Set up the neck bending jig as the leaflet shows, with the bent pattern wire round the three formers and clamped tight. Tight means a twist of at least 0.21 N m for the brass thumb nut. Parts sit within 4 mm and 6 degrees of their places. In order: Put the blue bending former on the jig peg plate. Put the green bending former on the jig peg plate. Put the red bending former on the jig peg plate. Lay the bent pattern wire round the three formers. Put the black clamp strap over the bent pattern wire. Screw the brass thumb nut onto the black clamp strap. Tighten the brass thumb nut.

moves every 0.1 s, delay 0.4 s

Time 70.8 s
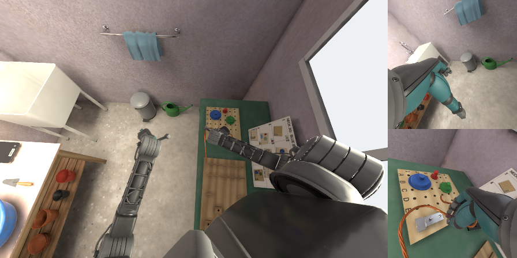C569 R548717329497600501581502558006t515535624i524556625m506557625r490542556e599642261 L443675300500600499567499426096t515512623i521394624m504394625r487393622e435636194

R517500550501504501500e491497527
R515503545501503501500
R513507538500503501500
R509513526500502501500
R506515516
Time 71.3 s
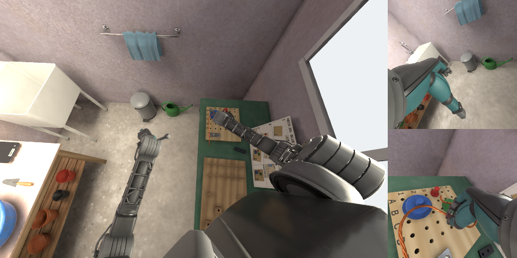C569 R556717353495600503584503554006t515535624i524556625m506557625r490542556e597640275 L443675300500600499567499426096t515512623i521394624m504394625r487393622e435636194

R503513506
R501509502
hold
hold
hold
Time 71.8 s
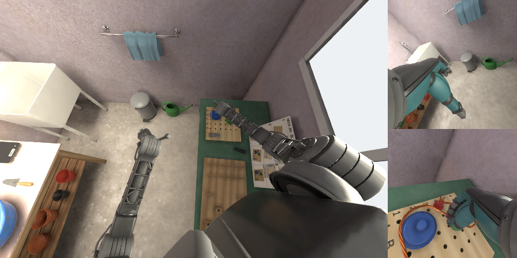C569 R561723365494600503586504551006t515535624i524556625m506557625r490542556e591640282 L443675300500600499567499426096t515512623i521394624m504394625r487393622e435636194

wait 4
R500501501499500503500
R500503501498500505500
R501506502497500506500
R501509502496500506500
R500511502
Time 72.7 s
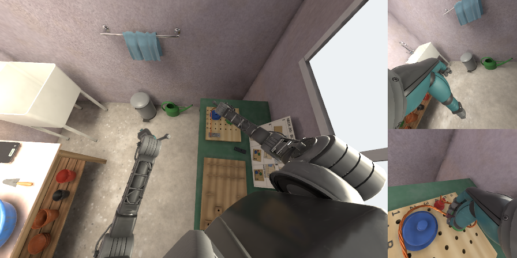C569 R560724365492600502586505551006t515535624i524556625m506557625r490542556e591640282 L443675300500600499567499426096t515512623i521394624m504394625r487393622e435636194

R500512500499500502500
R500511499
R500508500
hold
hold
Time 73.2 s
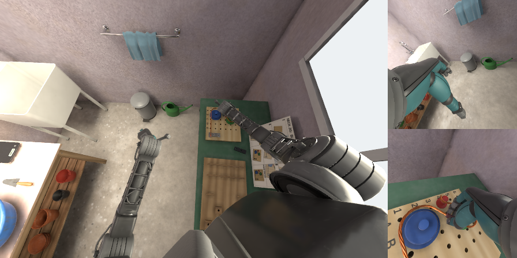C569 R560729366485599498585514551006t515535624i524556625m506557625r490542556e590640283 L443675300500600499567499426096t515512623i521394624m504394625r487393622e435636194

hold
R501500500
R501501500
R501503500
R500504500
R499505500
